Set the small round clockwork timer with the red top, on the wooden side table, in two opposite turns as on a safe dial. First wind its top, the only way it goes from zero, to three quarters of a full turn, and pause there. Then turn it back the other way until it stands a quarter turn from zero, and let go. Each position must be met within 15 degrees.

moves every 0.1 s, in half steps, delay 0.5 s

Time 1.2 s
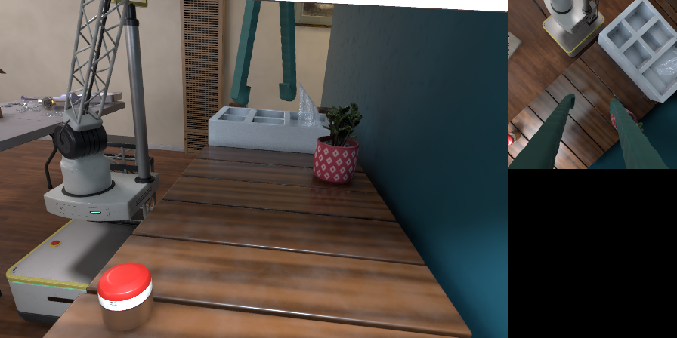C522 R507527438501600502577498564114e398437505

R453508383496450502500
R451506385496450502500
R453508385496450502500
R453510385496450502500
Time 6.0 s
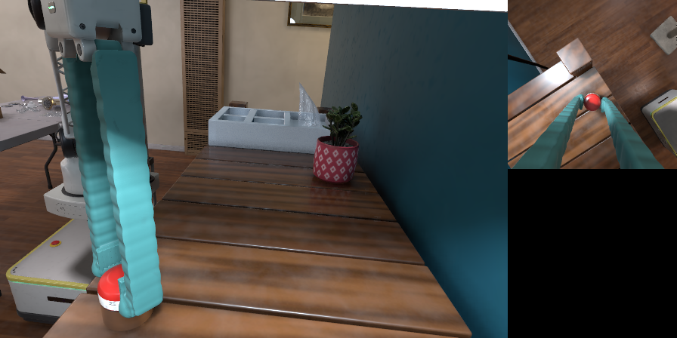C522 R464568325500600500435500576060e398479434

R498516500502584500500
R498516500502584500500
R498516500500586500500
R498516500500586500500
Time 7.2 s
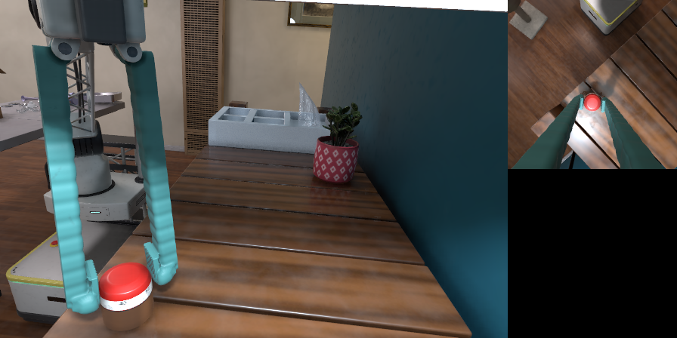C522 R464568325500600500590500544060e398480434

R498516500500586500500
R498516500500586498500
R500516500500586498500
R500516500500586498500
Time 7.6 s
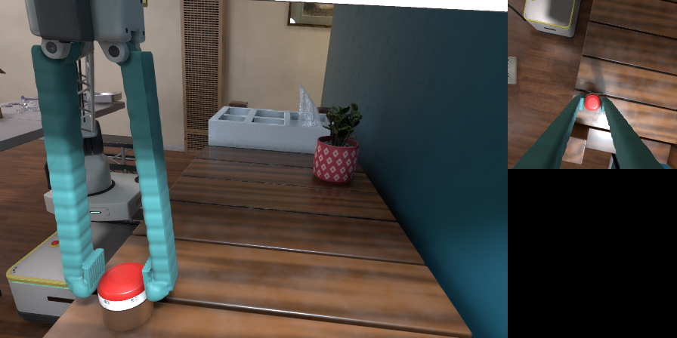C522 R464568325500600500599500484060e398480434

R500516500500584500500
R500516500500584500500
R498516500500586500500
R498516500500586500500
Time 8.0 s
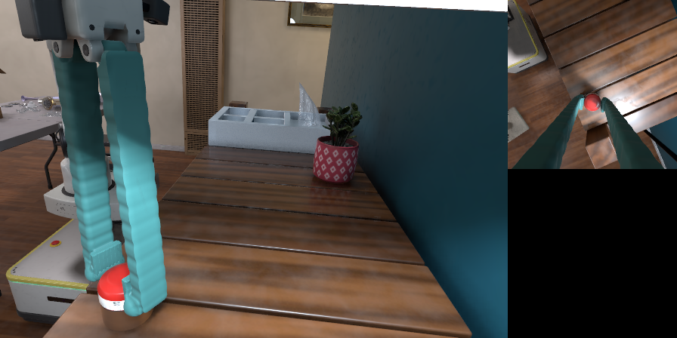C522 R464568325500600500571500429060e398480434

R500516500498586500500
R500516502498586500500
R500516500500584500500
R500516500500582500500
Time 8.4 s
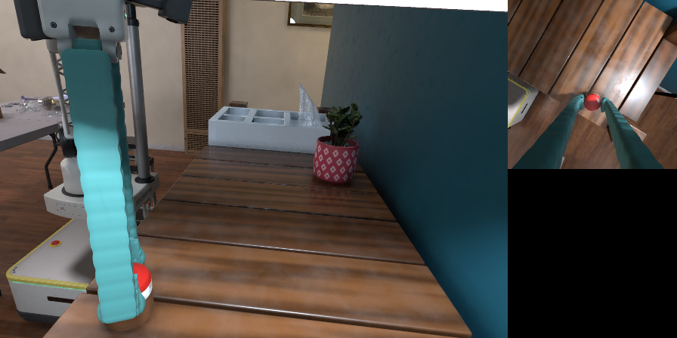C522 R464568325500600500517500401060e398480433

R500516500500562502500
R500516500500538502500
R500516500500518500500
hold
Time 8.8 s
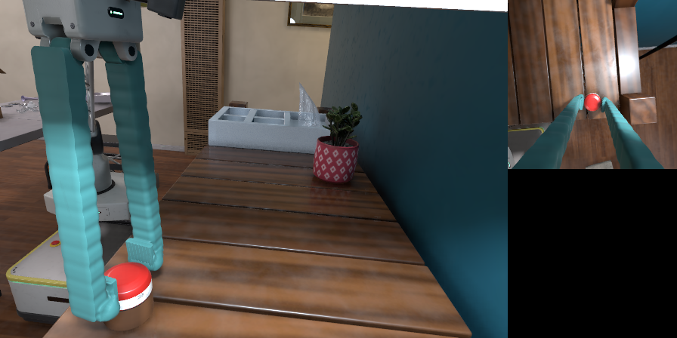C522 R464568325500600500456500410060e397479434

R500516500500502502500
hold
hold
hold
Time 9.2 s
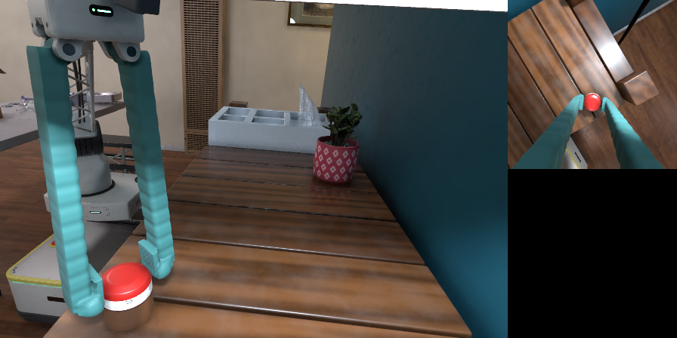C522 R464568325501600500430501428060e397479434

hold
hold
hold
R500516500500484500500
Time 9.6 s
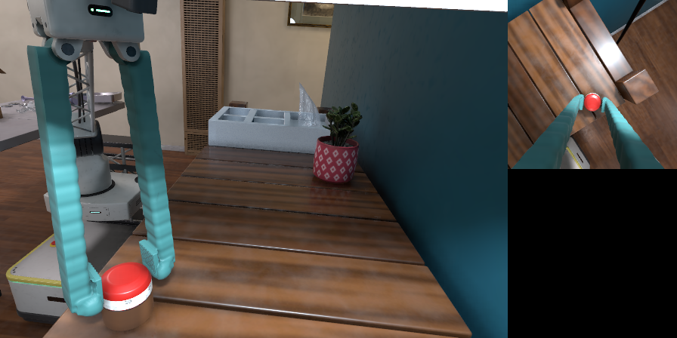C522 R464568325501600500430500429060e397479434

R500516500500466500500
R500516500500444502500
R500516500500426502500
R498516500500418500500
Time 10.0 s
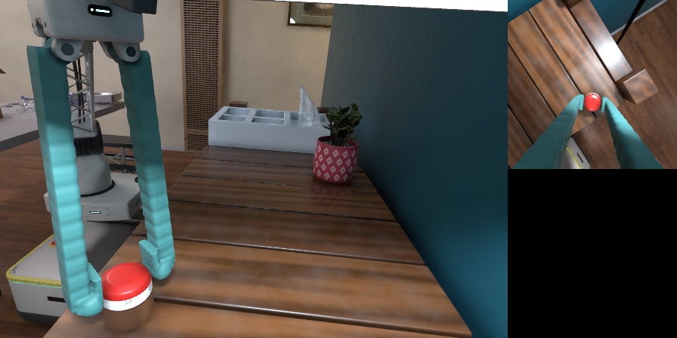C522 R464568325500600500430500429060e397479434

R498516498500416500500
R500516498500414502500
R500516500498414502500
R500516500498416500500
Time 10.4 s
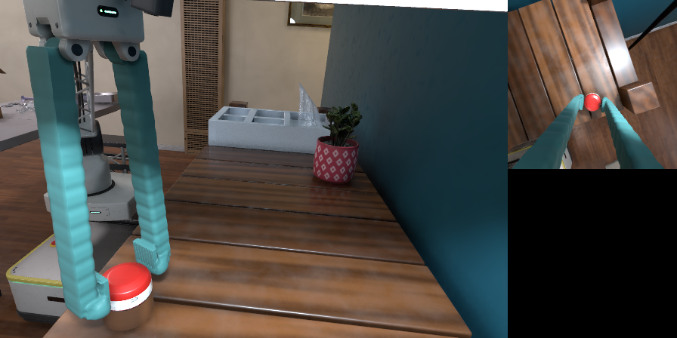C522 R464568325500600500461500408060e398479434

R500516500500416500500
R500516498500414502500
R500516498500414500500
R500516498498416500500
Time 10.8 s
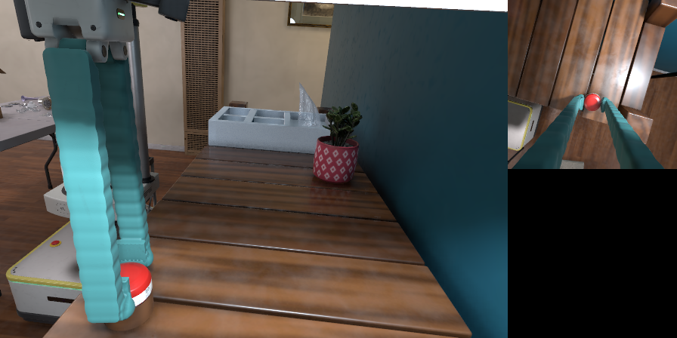C522 R464568325500600500522500402060e398480433

R500516498500416500500
R500516500500414500500
R500516500500414498500
R500516500500416498500
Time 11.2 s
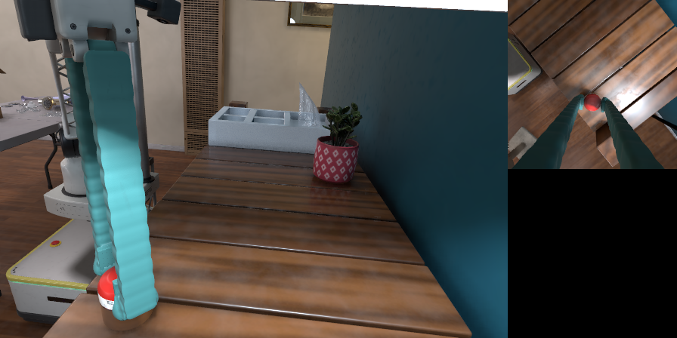C522 R464568325500600500574500433060e398480433

R502516500500416500500
R502516500500414500500
R500516500502414498500
R500516500502418498500
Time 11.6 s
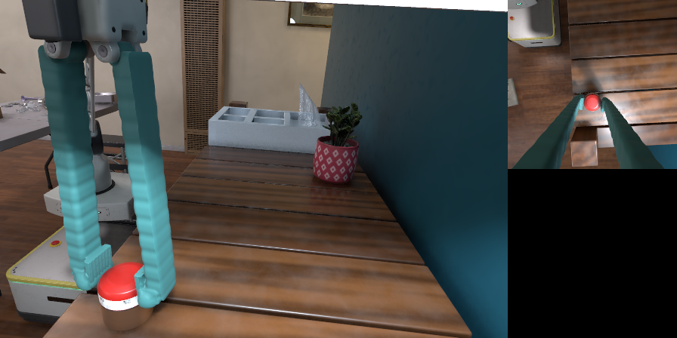C522 R464568325500600500599500488060e398480434

R500516500500438500500
R500516500500462500500
hold
R500516500502494500500
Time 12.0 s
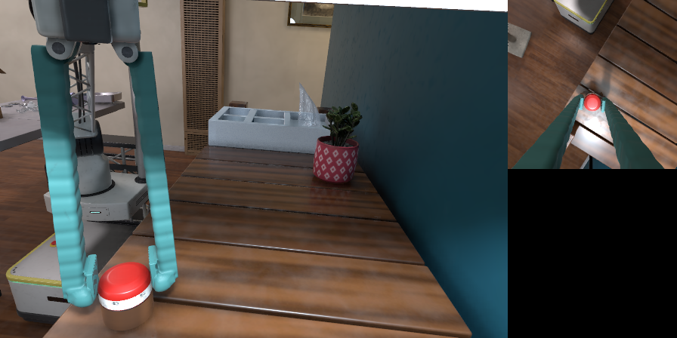C522 R464568325500600500588500548060e398480434

hold
hold
R500508500502500500516
R500502500
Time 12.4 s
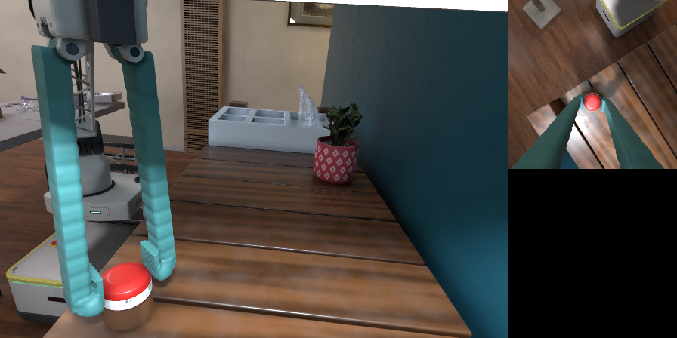C522 R464568325500600499569501573060e398479434

R500500500
R500498500500500498540
R498486500500500498540
R498468500500500500540
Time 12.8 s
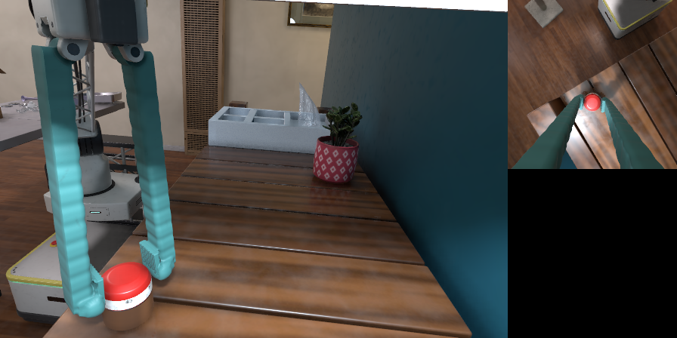C522 R464568325500600499568501573060e398479434

R500446500500500500540
R500424502500500500540
R494408508502500500537
R491410513
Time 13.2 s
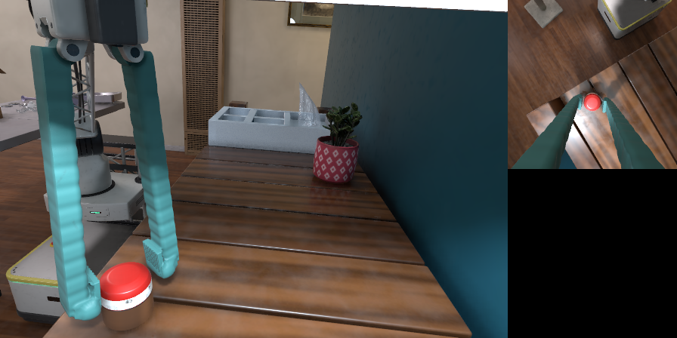C522 R464566325500600500568500573078e398479434

R482422527
R475438541
R473460542
R478484535
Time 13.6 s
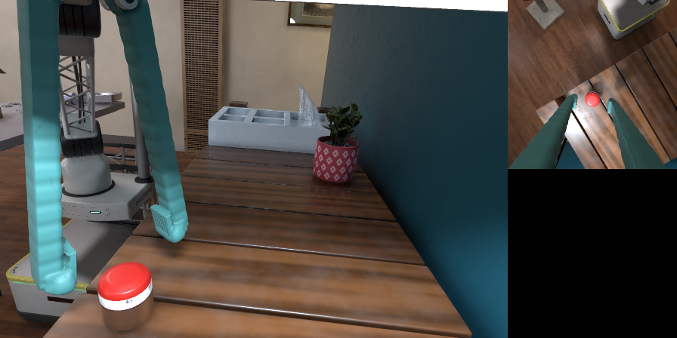C522 R464551325501600499568500573114e399483431

R485498523
R491498515
hold
hold
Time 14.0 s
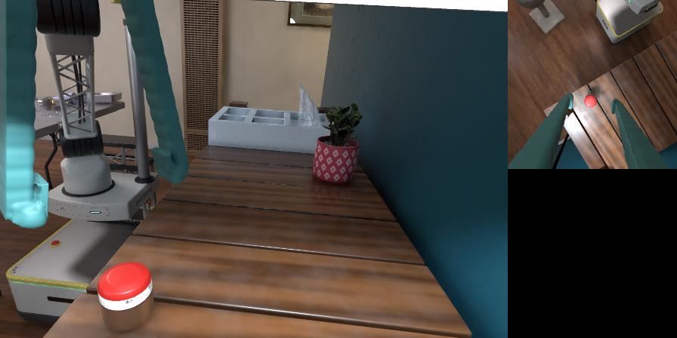C522 R460538332500600500568500573133e397478435

hold
hold
hold
hold
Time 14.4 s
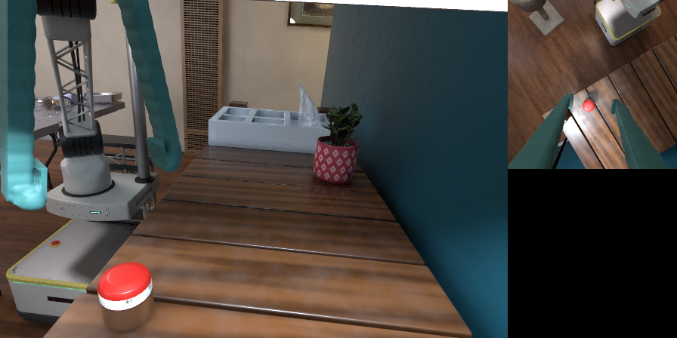C522 R458538335500600500568500573133e394472440

hold
hold
hold
hold
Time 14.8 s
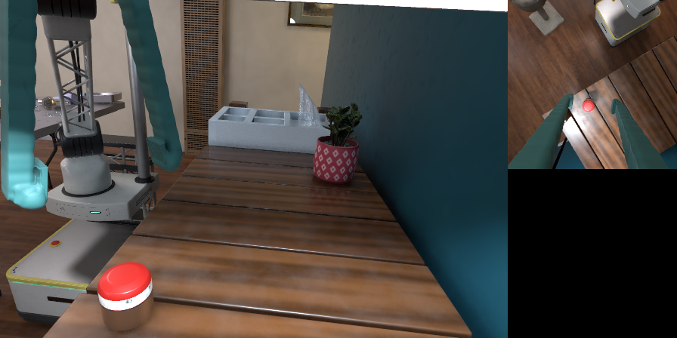C522 R458538335500600500568500573133e394472440

hold
hold
hold
hold
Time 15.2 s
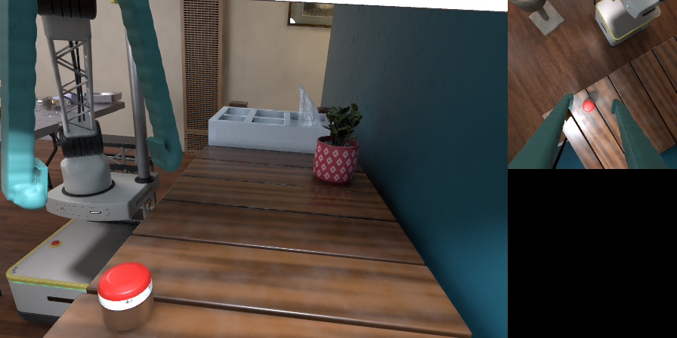C522 R458538335500600500568500573133e394472440

done
